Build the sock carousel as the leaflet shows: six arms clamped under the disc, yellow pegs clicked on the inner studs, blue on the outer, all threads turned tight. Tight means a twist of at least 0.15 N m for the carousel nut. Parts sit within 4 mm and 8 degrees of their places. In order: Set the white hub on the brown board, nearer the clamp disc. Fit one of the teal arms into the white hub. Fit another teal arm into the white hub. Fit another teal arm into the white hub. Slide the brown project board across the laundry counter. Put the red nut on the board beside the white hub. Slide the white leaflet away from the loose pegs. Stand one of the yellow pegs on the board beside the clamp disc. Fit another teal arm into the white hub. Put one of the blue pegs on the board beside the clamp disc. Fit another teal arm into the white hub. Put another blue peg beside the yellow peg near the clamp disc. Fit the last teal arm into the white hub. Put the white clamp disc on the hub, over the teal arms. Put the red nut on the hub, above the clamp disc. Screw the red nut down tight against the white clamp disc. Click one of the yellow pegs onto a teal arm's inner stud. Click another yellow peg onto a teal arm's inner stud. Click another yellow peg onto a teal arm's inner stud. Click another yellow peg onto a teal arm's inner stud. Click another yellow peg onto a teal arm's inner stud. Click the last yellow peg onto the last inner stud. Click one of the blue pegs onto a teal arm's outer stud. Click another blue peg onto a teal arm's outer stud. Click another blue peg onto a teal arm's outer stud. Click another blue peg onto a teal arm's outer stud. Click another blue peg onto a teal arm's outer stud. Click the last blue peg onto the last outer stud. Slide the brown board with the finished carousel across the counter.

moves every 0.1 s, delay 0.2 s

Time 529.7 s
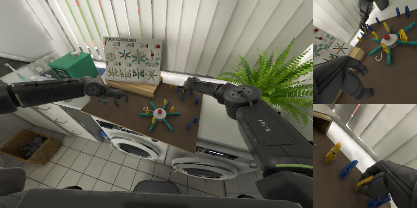C550 R555634402505598518523482596006t513528604i520547605m505548605r492534551l482533546e572564306 L450615350500600500427500432036t512485604i520437605m506436605r492466555l482467550e387545282 E502549

R493458482499485500500
R487457471499474501500
R480461459498462501500r500501499l500501499
R475471449497454501500
R471483443497448500500e537484479
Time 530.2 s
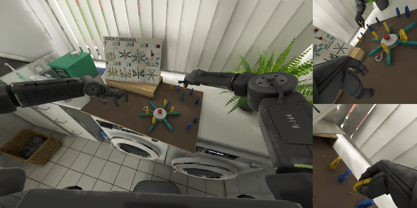C550 R552618396502598518504482598006t513528604i520547605m505548605r491534548l482534544e582551304 L450614350500600500427500432036t512485604i520437605m506436605r492466555l482467550e387545282 E502549

R469492441497446500500e533501480
R468496441498444500500e530520481
R467497441498443500500t501514495r500501499e523531485
R466497440499441501500e516535488
R465497439499440501500
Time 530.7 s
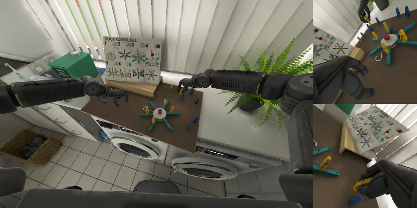C550 R540613374493599511437487577006t513528604i520547605m505548605r492535548l482535543e598546295 L450614350500600500427500432036t512485604i520437605m506436605r492466555l482467550e387545282 E502549

R465497438499440501500
R465501438499440500500
R466507440499441499500e479519514
R468517444499445499500e474516517
R473527451499453499500
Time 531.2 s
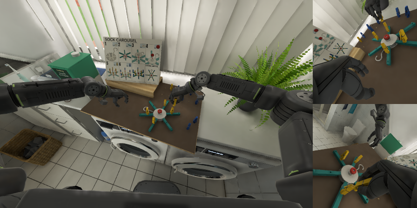C550 R526614349490599502401490506006t513529604i520547605m505548605r492535547l482535543e601558293 L450615350500600500427500432036t512485604i520437605m506436605r492466555l482467550e387545283 E502549

R479534461499463500500
R486535473499475500500
R492529484499486500500
R497518492
R499509496500497500500
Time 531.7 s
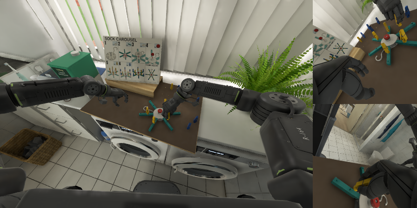C550 R517624333492600496412491453006t513529604i520547605m505548605r492535547l482535543e592564298 L450614350500600500427500432036t512485604i520437605m506436605r492466555l482467550e387545282 E502549

hold
hold
hold
hold
R501500499502501500500
R502501500505502500500
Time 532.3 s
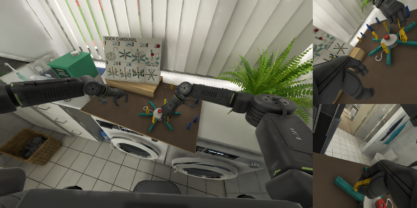C550 R516628332492600496414491449006t513529604i520547605m505548605r492535547l482535543e590567299 L450614350500600500427500432036t512485604i520437605m506436605r492466555l482467550e387545282 E502549

R502502500505503500500
R501504500
R501505499
R501506499
hold
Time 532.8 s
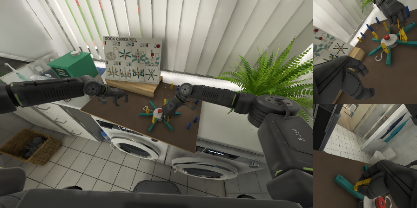C550 R516629332492600500413493451006t512529604i520547605m505548605r492535547l482535543e591567298 L450614350500600500427500432036t512485604i520437605m506436605r492466555l482467550e387545282 E502549

hold
hold
R501504500t502518493i498491497m500492497r500501500
R501505500501499500500t502522491i498489496m500490496
R501506500
R501508500i497488495
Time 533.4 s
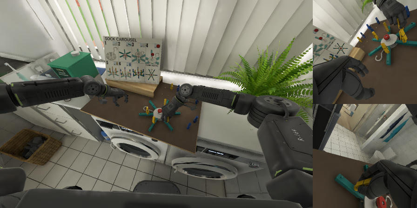C550 R516629332492600501413493451006t512529604i520547605m505548605r492536547l482535543e591567298 L450614350500600500427500432036t512485604i520437605m506436605r492466555l482467550e387545283 E502549

R501510499t503521491
R501511499m498489494
R501512499e496503501
R501509499
hold
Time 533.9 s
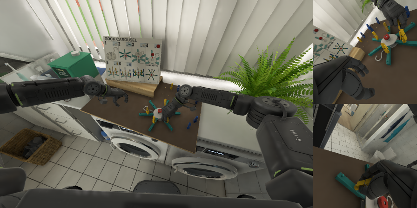C550 R516631333492600501413494451005t511530604i519547605m506548606r492536547l482535543e591568298 L450614351500600500427500432036t512485604i520437605m506436605r492466555l482467550e387545283 E502549

Rt505521492
hold
hold
R503504498503504503500t505521492i499490496m499490496
R503502497507508505500t505520492i499491496
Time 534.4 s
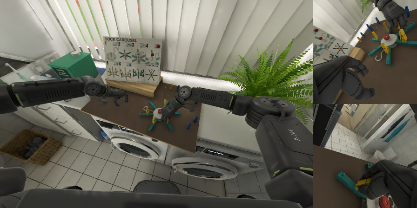C550 R516633333492600502413494451005t511529604i519546605m505548605r492536547l482535543e590569299 L450614351500600500427500432036t512485604i520437605m506436605r492466555l482467550e387545283 E502549

R503502497507508505500t505519493i499491497m500491497
R503502497t505518493i498492497
Rt505517494m500490496
hold
Rt505516494
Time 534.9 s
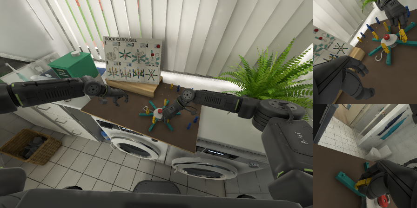C550 R516633332487599509410493457005t511530604i520546605m506549606r492536547l482535543e595569295 L450614350500600500427500432036t512485604i520437605m506436605r492466555l482467550e387545283 E502549

Ri499492497
R501500499
hold
hold
R501500499
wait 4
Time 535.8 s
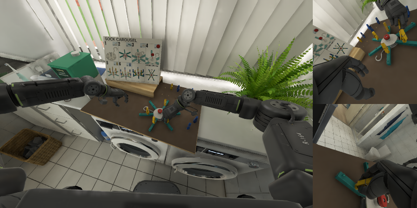C550 R516632332487599509410492457005t512530604i519546605m506549606r492536547l482535543e596569295 L450614350500600500427500432036t512485604i520437605m506436605r492466555l482467550e387545282 E502549

Rt503511497i499494498m499493497
Rt501503499i500498499m500498499
Rt500499500i500501500m500501500
R501500499t500499500i500501500m500501500
Rt500498500i500502500m500502500
Rt500498500i500502500m500502500
Rt501494500i500509500m500507500r500500501l500500501
Rt501493500i500510499m500508499r500498503l500499503
Rt501495500m500506499r500498505
Ri500503500m500502500r500499503l500499504
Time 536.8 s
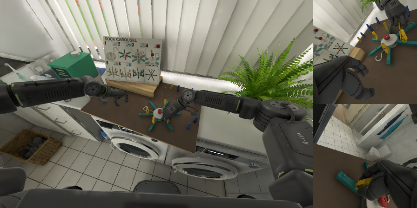C550 R516633332487599509410492457014t512525604i519551606m506554606r492536547l482535543e595569295 L450614350500600500427500432036t512485604i520437605m506436605r492466555l482467550e387545282 E502549

R500497499
R501489498r500500502l500500502
R501479498l500500501
R501471498l500500501
R501466499r500500502
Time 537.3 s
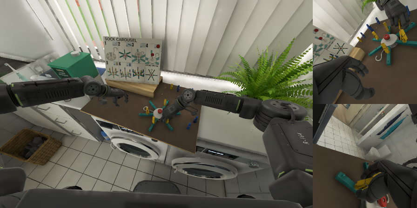C550 R516632332487599509410492457026t512520604i519559605m506559606r492534552l482533548e596568295 L450614350500600500427500432036t512485604i520437605m506436605r492466555l482467550e387545282 E502549

R501461499l501500501
R500460499r500500502e504479501
R501470499
hold
hold
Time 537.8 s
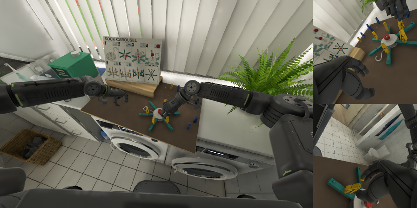C550 R516618332487599509410492457026t512520604i519559605m506559606r492534555l482533549e598562294 L450614350500600500427500432036t512485604i520437605m506436605r492466555l482467550e387545282 E502549

Rl500499501
hold
R500499498
B502504497
B507513489
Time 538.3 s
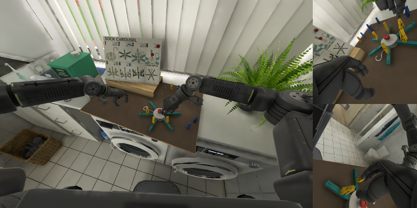C550 R517614332487599509410492457026t512520604i519559605m506559606r492534556l482532550e598559294 L450614350500600500427500432036t512485604i520437605m506436605r492466555l482467550e387545282 E502549

R499500500 B514525479
B521537470
B526545463
B529549459
B529550458
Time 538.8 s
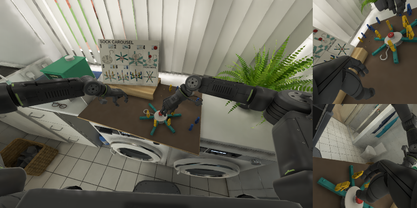C549 R516614333487599509410492457026t512520604i519559605m506559606r492534556l482532550e598559296 L450614351500600500427500432036t512485604i520437605m506436605r492466555l482467550e387545280 E502549

B528548460
B524542464
B519533472
B512522482
B505510492
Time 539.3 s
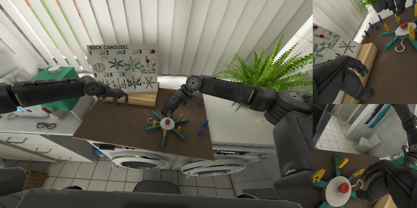C550 R517614332487599509410492457026t512520604i519559605m506559606r492534556l482532550e601559294 L451614350500600499427500432036t512485604i520437605m506436605r492466555l482467550e389545279 E502549

hold
hold
hold
hold
hold
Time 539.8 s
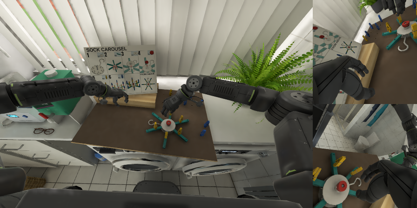C550 R517613332487599509410492457026t512520604i519559605m506559606r492534556l482532550e598559295 L450614350500600500427500432036t512485604i520437605m506436605r492466555l482467550e386545283 E502549

hold
hold
hold
R504500515501513500500m500499500
R507502534502526500500
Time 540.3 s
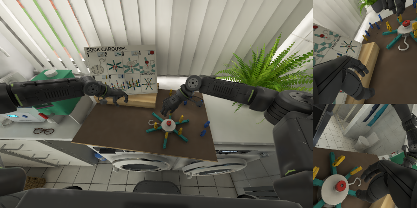C550 R517614332487599509410492457026t512520604i519559605m506559606r492534556l482532550e599559294 L450614350500600500427500432036t512485604i520437605m506436605r492466555l482467550e387545282 E502549

R509503553504540499500
R512504564505548498500e495485505
R512503570505552498500
R513503572505554497500
R512502574506555497500
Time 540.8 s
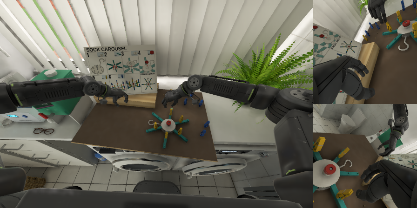C550 R520615349495599516400495500025t512520604i519559605m506558606r492534556l482532550e598557295 L450614350500600500427500432036t512485604i520437605m506436605r492466555l482467550e387545282 E502549

R512502574506555496500
R512502573505553496500e446487526
R511504569504550495500e440497523
R509507557504542496500e442507520
R507509543504532496500
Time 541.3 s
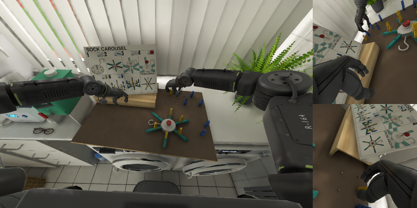C550 R525617379514598516427500568025t512520604i519559605m506558606r492534556l482532550e585549303 L450614350500600500427500432036t512485604i520437605m506436605r492466555l482467550e387545282 E502549

R504507525503520498500
R503503512
hold
hold
hold
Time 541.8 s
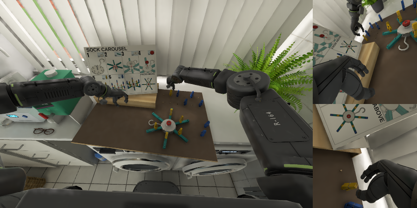C550 R528621393523597512455500589025t512520604i519559605m506558606r492534556l482532550e568552308 L450614350500600500427500432036t512485604i520437605m506436605r492466555l482467550e387545282 E502549

hold
R499510498
R499520498
R499526498
R500527498
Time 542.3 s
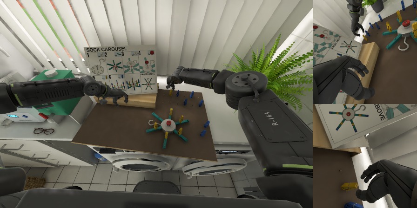C550 R528622394523597512456499590025t512520604i519559605m506558606r492534556l482532550e567553308 L450614350500600500427500432036t512485604i520437605m506436605r492466555l482467550e387545282 E502549

R500525498
R501524498t500502501i500497500m500497500
R500518498t500504501i500495500m500494500
R501512498t500505500i500495500
Rt500506500i500495500m500494500
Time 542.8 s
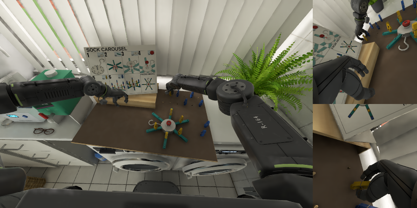C550 R527633394523597512456499590023t512521605i519557605m506556606r492534556l482532550e564560308 L450614350500600500427500432036t512485604i520437605m506436605r492466555l482467550e387545282 E502549

Rt500506500i500495500m500494500
Rt500505500i500495500m500494500
Rt500506500i500494500m500494500
Rt500501499i500494499m500499499
Rt500507498i500498499m499497498l500501499
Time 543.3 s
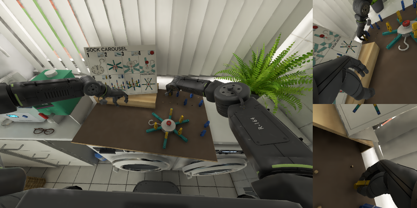C550 R527635394523597512456499590008t513528605i520549606m506548606r492534556l482532550e563563308 L450614350500600500427500432036t512485604i520437605m506436605r492466555l482467550e387545282 E502549

Rt501513496i499497498m499494497r500500498l500500498
Rt502517494i499496498m499492496l501500498
Ri499494497r500500497l501500498
Rl501500498
Rt501514495r500500498l500500498
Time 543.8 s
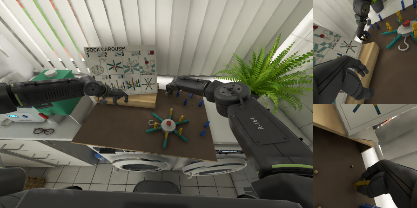C550 R527635394523597512456499590006t513529605i520549605m505548606r492534554l482533548e563563308 L450614350500600500427500432036t512485604i520437605m506436605r492466555l482467550e387545282 E502549

R500498498r500500498l500500498
R500490498
R500482497500499500500r500500498l500500498
R500474495500497500500e508482502
R499471491500494499500r500500498l500501498e513478500
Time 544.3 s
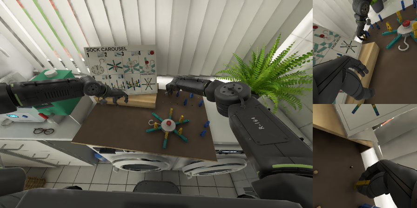C550 R527634394523597512456499590006t513529605i520548605m505547606r492534551l482533546e563562308 L450614350500600500427500432036t512485604i520437605m506436605r492466555l482467550e387545282 E502549

R495474481500484500500e523478498
R490480470500472500500e532483494
R485487456499458500500r499501499l500501499e539490490 Le502498502
R481492447499448500500e541502487
R479495441499442500500e538514486 Le502501503
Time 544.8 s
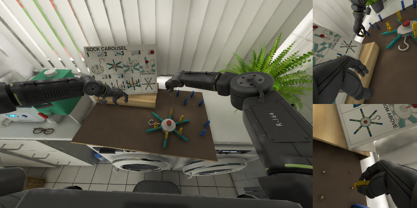C550 R525624388521596517438500579006t513529605i520548605m505547606r492534549l482534543e571553307 L450614350500600500427500432036t512485604i520437605m506436605r492466555l482467550e387545282 E502549

R477496439500440501500e532524486
R477496439500439502500r500501499l500501500e523527488
R476497440500438502500
R476497440499438502500
R476497441499439501500
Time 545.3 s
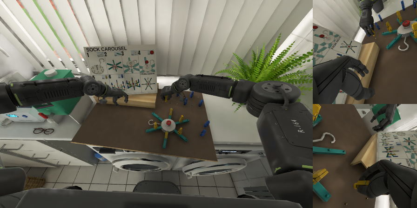C550 R515623365504596527401502510006t513529605i520548605m505547606r491535547l482535543e586557302 L450614350500600500427500432036t512485604i520437605m506436605r492466555l482467550e387545282 E502549

R479500446499444501500e484517504
R482505453499452501500e481512506
R487512466499465501500
R491516478499478501500
R496513488499488500500
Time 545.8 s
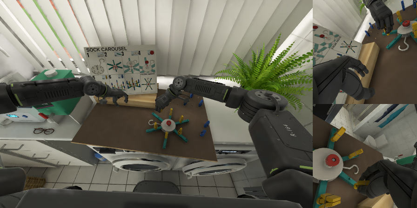C550 R506623344484596522422501438006t513529605i520548605m505547606r491536547l482535543e584565302 L450614350500600500427500432036t512485604i520437605m506436605r492466555l482467550e387545282 E502549

hold
hold
hold
hold
hold
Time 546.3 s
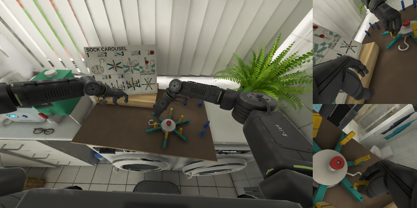C550 R504627340481596518432501427006t513529605i520548605m505547606r491536547l482535543e580568303 L450614350500600500427500432036t512485604i520437605m506436605r492466555l482467550e387545282 E502549

R501500500500499501500
R502501502501495501500
R502503503502494500500
R502504502502495500500
R502506500
R501506499
R501507499
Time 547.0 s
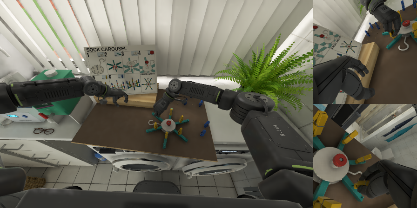C550 R505628341480596518436501423006t513529605i520548605m505547606r491536547l482535543e579569303 L450614350500600500427500432036t512485604i520437605m506436605r492466555l482467550e387545282 E502549

R501506499
hold
hold
R501499499
R501498500
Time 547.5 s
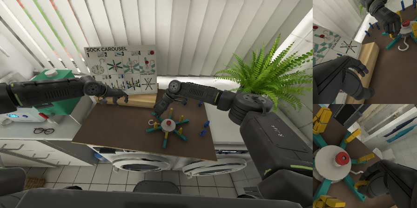C550 R505630341479596519436502423006t513529605i520548604m505547605r491536547l482535543e578570303 L450614350500600500427500432036t512485604i520437605m506436605r492466555l482467550e387545283 E502549

hold
hold
hold
Rt500515495r500501500
R501500499t500520492i498491497m500492496
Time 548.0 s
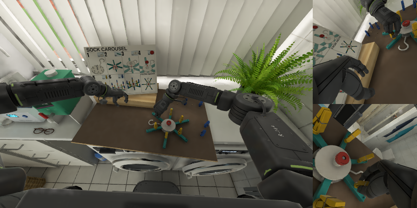C550 R505630341480596519436501423006t513529605i520548605m505547605r491536547l482535543e579570303 L450614350500600500427500432036t512485604i520437605m506436605r492466555l482467550e387545282 E502549

R501501498t501523490i498490496m500490495
R501503498
R501505498t501523490
R502507499
R502509499500500499500
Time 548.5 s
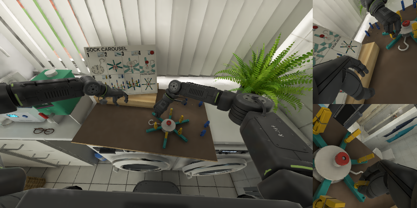C550 R505630341480596519436501423005t512529604i520548604m506547605r491536547l482536543e579570303 L450614350500600500427500432036t512485604i520437605m506436605r492466555l482467550e387545282 E502549

R501511499
R501510500
Rt504523491i498491497
hold
hold
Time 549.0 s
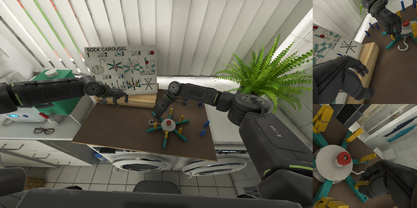C550 R505632341480596519436502423005t511530604i520547604m507548605r491536547l482536543e578571304 L450614351500600500427500432036t512485604i520437605m506436605r492466555l482467550e387545283 E502549

R500503500500509498500
R499502499500516497500t505521491
R500502499500516497500t505520492i498492497m498490496
Rt505519492i499493498
Rt505519493i499494498
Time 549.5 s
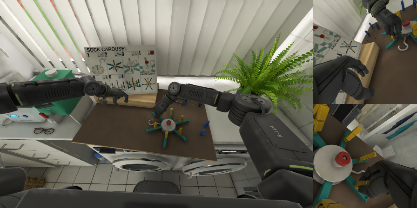C550 R505632341483597520431503428005t511530604i520547604m507548605r491536547l482536543e579571303 L450614351500600500427500432036t512485604i520437605m506436605r492466555l482467550e387545283 E502549

Rm499488495
Rt506518493
Rm498489495
R501500499i499494498
hold
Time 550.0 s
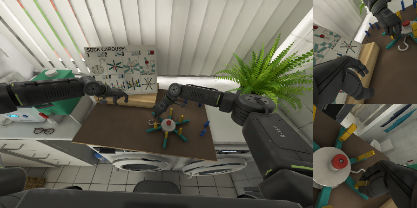C550 R505632341486597521425504434005t511529604i519547605m507548605r491536547l482536543e581570303 L450614351500600500427500432036t512485604i520437605m506436605r492466555l482467550e387545283 E502549

hold
hold
R501499499
hold
R501500499
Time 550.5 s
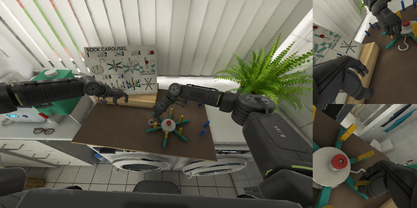C550 R505632341486597521425504434006t512529604i520548605m504548605r491536547l482536543e581570302 L450614350500600500427500432036t512485604i520437605m506436605r492466555l482467550e387545282 E502549

hold
Rt502513496i499494498m500493497
Rt501504499i500498499m500498499
Rt500499500i500501500m500501500
Rt500499500i500501500m500502500
Rt500498500i500502500m500502500
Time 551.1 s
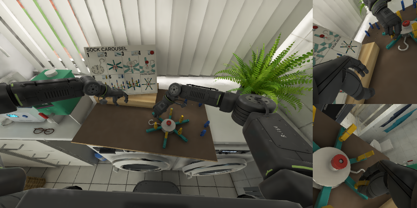C550 R505632340486597521425504434007t513528605i520549605m504548605r491536547l482536543e581570302 L450614350500600500427500432036t512485604i520437605m506436605r492466555l482467550e387545282 E502549

Rt500498500i500502500m500502500
Rt500494500i500507500m500506500r500500501l500500501
Rt500493500i500508500m500508500r500498503l500498502
Rt500495500r500498506l501498505
Rm501504500r500499504l500499503
Rr500500503
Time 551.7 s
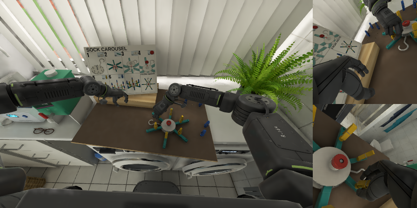C550 R505632340487597521425504434023t512521605i520557605m504556605r492535549l481534544e581570302 L450614350500600500427500432036t512485604i520437605m506436605r492466555l482467550e387545282 E502549

Rr500500502l500500501
R501497499
R501489499r500500502l500500501
R501480499l500500501
R504471498500501500500l500500501
R510467496499503500500t500501500i500499500m500499500r500499501l501499502
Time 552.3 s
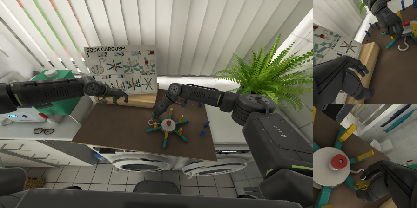C550 R505631340486597521425504434026t512520605i520559605m505559605r492534554l482534548e581569302 L450614350500600500427500432036t512485604i520437605m506436605r492466555l482467550e387545282 E502549

R522470489497509499500
R536477483496515498500e538482484
R551486476494521498500e552483472
R563493472493525497500
R569498468491528498500
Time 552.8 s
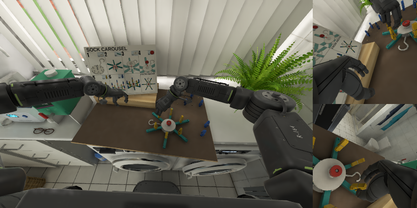C550 R511620338489597520420504441025t512521605i520558605m505558605r492534556l482533550e590563300 L450614350500600500427500432036t512485604i520437605m506436605r492466555l482467550e387545282 E502549

R572499467491529498500
R572500467490529499500
R572501467490529499500e548491436
R570502468491528500500e541491434
R566504470491526500500e533492437
